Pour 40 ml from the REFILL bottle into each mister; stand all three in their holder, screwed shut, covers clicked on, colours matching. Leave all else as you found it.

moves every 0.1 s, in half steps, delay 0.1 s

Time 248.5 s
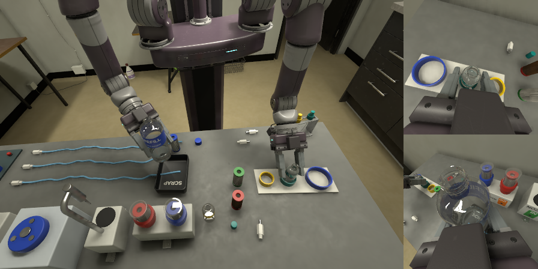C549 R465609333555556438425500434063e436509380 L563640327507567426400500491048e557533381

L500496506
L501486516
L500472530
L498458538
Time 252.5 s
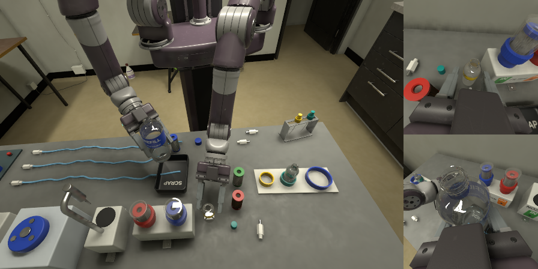C549 R465609333555556438425500434063e436509380 L497641299483554418402500520050e520550380

L500502496500500500500
hold
hold
L502498502500500500460
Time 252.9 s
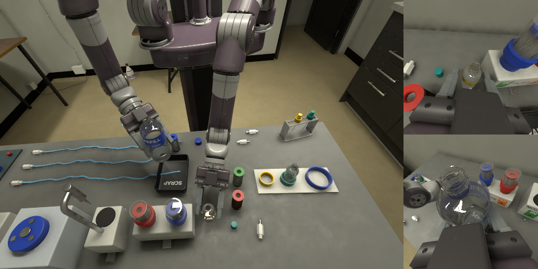C549 R465609333555556438425500434063e436509380 L497642298483554418402500520050e520551380

L502498502500500500460
L502496502500500500464
hold
hold
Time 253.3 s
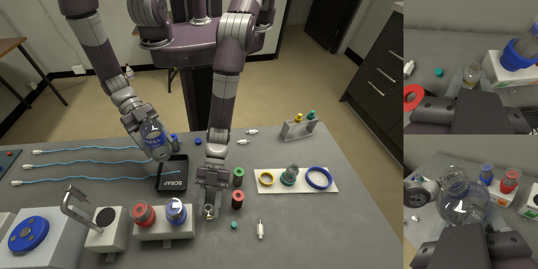C549 R465609333555556438425500434063e436509380 L497642298483555418402500520033e520551380

hold
L500490504
L502480504
L502460504
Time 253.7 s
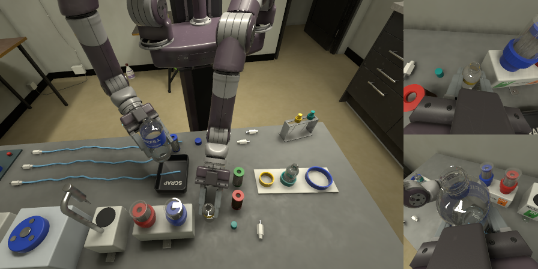C549 R465609333555556438425500434063e436509380 L497641298483555418402500520033e520549380

L504442506
R504496504 L511428521504506498500
R510498507498498502500 L520424541508512496500
R531500516496496504500 L534428564512518495500
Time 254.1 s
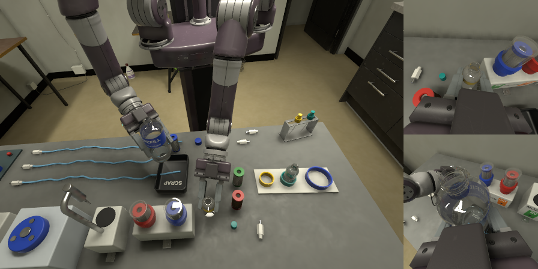C549 R465609333555556438425500434063e437509381 L499629301482556419403501522033e522533381

R556502529492492506500 L543438584516524493500
R584504542489488511500 L549444597520528491500
R603506551487484515500 L552446601520528491500
R607508552487484515500 L554446601520528491500
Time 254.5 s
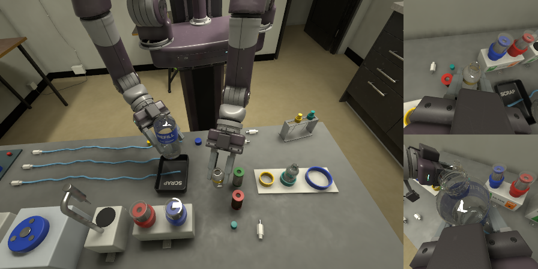C549 R479610339556555438430491429063e449510381 L507616318472566430408502539033e532512388

R599508551489484513500 L552448601520528491500
R576506540490488509500 L547450600520528491500
R549502525492492506500 L543454590520526493500
R523500513 L534466568516520493500
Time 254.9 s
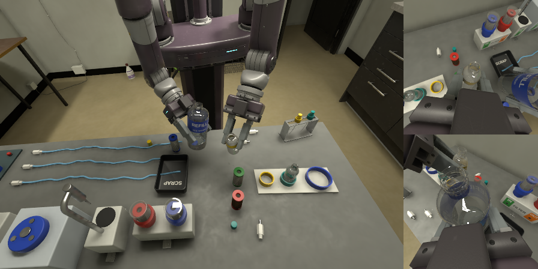C549 R497612348557555439438480424063e464512383 L518606339465576445417502556033e542495397

L520480545510512495500
L509490522
L502494508502502500500
L500498504
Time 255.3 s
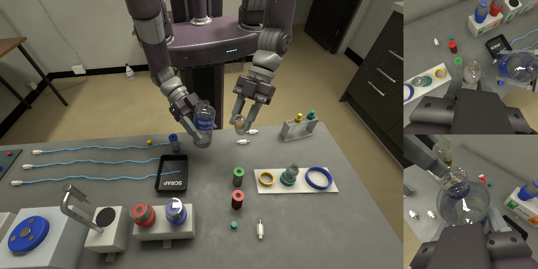C549 R499612349557555439439479424063e465512384 L522602346463580452421500562033e545491400

hold
hold
hold
hold
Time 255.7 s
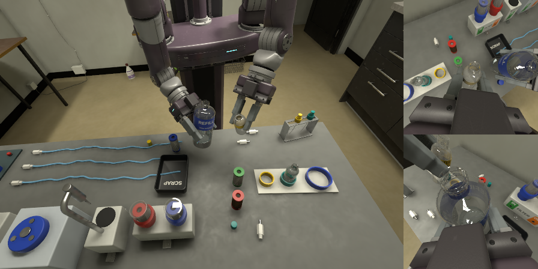C549 R499612349557555439439479424063e465512384 L522602347463580453421500562033e545491400

L498498502
hold
hold
hold
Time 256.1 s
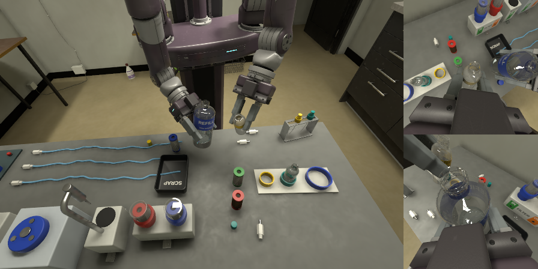C549 R499612349557555439439479424063e465512384 L522602347463580453421500562033e545491400

R502494492494500504500
R503488480488498509500
R504480462479498515500
R503474446471500522500
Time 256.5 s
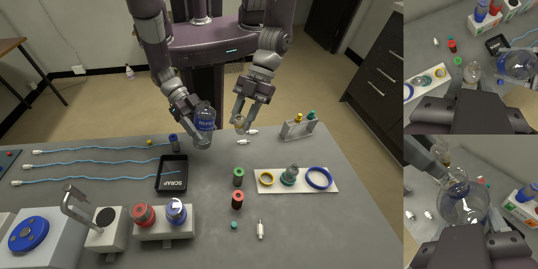C549 R499611347556554437440475424063e466511384 L522602347463580453421500562033e545491400

R503470436467500528500
R504466434466500530500
R507464436464500530500
R507464442462502530500
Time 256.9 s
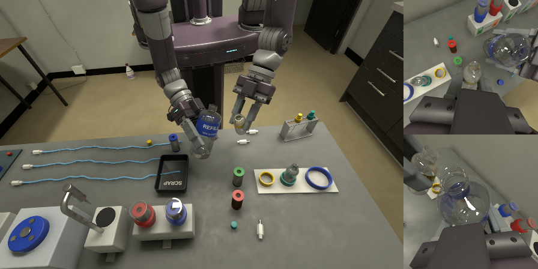C549 R501604332546547425449445434063e470510386 L522602347463580453421500562033e545491400

R510466453462502530500
R512466465462500530500
R515466473462500530500
R515464477461500528500
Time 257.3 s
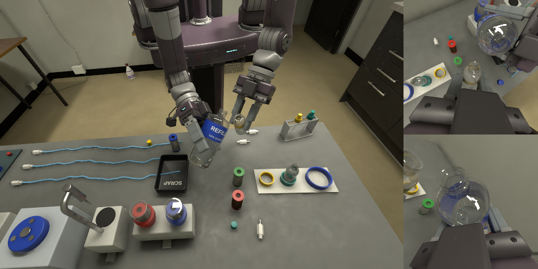C549 R503598323538536415461423450063e474511386 L522602347463580453421500562033e544491400

R515466481463500528500
R511470485465500526500
R510470493469500524500
R506472500473500521500
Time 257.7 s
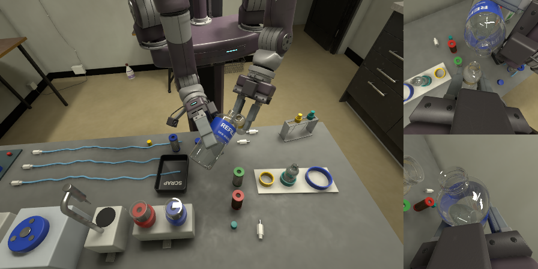C549 R506592319533519408479406473063e479515387 L522602347463580453421500562033e544491400

R504474502475500519500
R502478504477500517500
R500482504481500515500
R500484504485500511500
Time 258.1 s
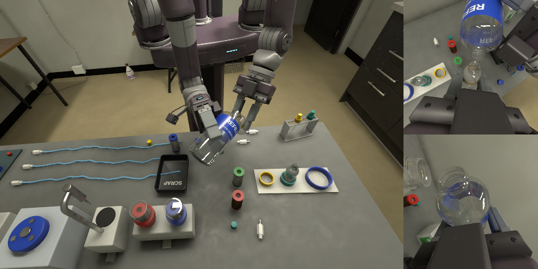C549 R507587319531507405493401491063e481517387 L522602347463580453421500562033e545491400

R502486504488500509500
R502488504490500507500
R500492504492500506500
hold
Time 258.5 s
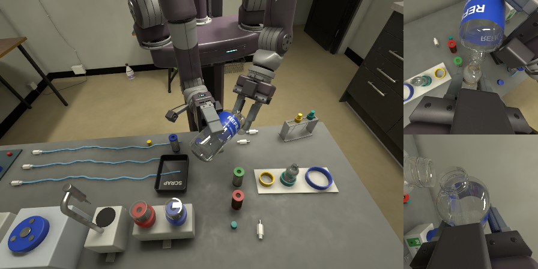C549 R507584319530500405500400500063e481518387 L522602347463580453421500562033e545491400

R500496502
hold
hold
hold
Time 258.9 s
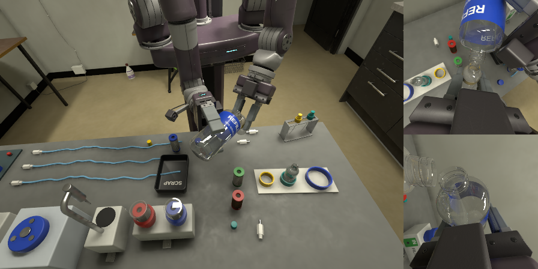C549 R507584319530499405502400502063e481518387 L522602347463580453421500562033e545491400

hold
hold
R498498502498500500500
hold
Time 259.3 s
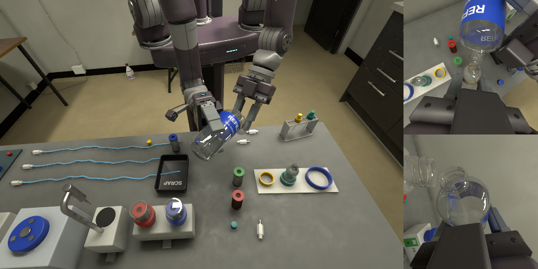C549 R507584319530499405502400502063e481518387 L522602347463580453421500562033e545491400

R498496502498500502500
R498492504494500504500
R500488504490500505500
R500488504490500507500
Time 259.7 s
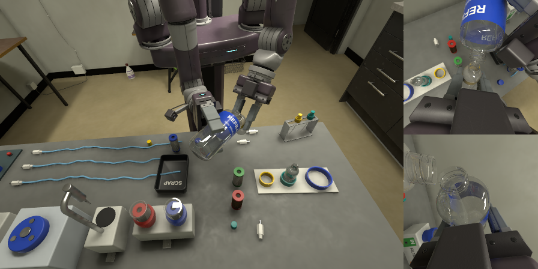C549 R507583319530497405504400505063e481519387 L522602347463580453421500562033e545491400

R500490502
R500492502496500502500
hold
hold
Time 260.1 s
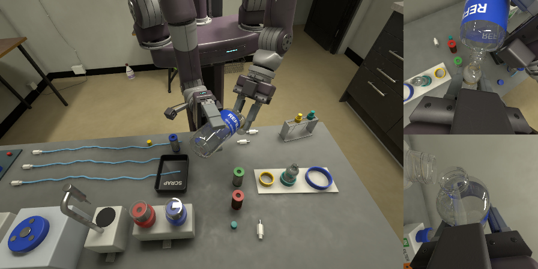C549 R507582319531494405506401509063e481519387 L522602347463580453421500562033e545491400

hold
hold
hold
R500496502498500502500
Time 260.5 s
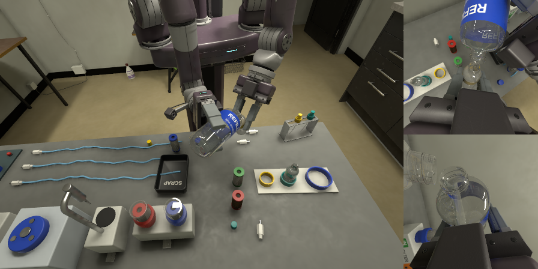C549 R507582319531493405506401509063e481519387 L522602347463580453421500562033e545491400

hold
hold
hold
hold
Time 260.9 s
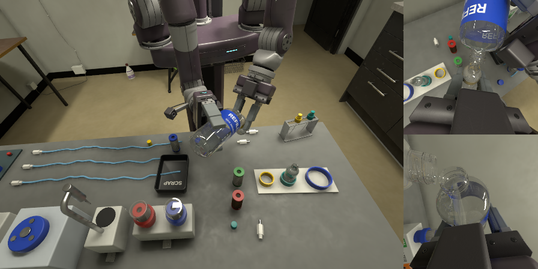C549 R507581319531493405507401510063e481519387 L522602347463580453421500562033e545491400

R498496504
hold
hold
R500496502498500500500
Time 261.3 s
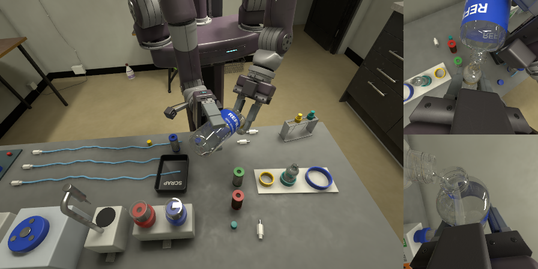C549 R507581319531493405507401510063e481519387 L522602347463580453421500562033e545491400

hold
hold
hold
hold
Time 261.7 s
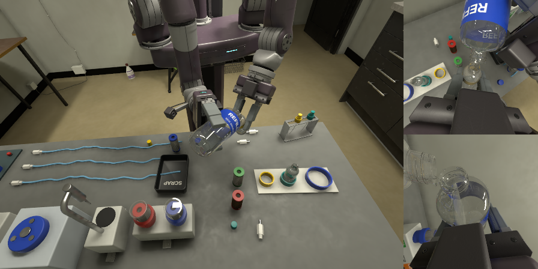C549 R507581319531492405508401510063e481519387 L522602347463580453421500562033e545491400

hold
R500496502498500502500
hold
hold
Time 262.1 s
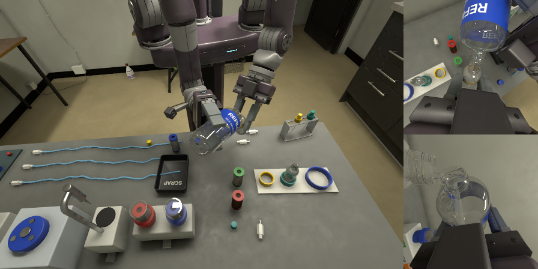C549 R507581319531492405508401511063e481519387 L522602347463580453421500562033e545491400

hold
hold
hold
R500496502
